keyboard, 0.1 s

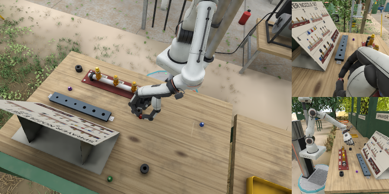R 39 701 352, -24 84 -49, -90 0 44, 0, tips 24 50 155, 26 80 157, 9 63 95, -14 59 84, -31 58 76. Camera 767, 8 83 55, 100 -9 0

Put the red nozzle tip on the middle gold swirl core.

> a10 r11 w17
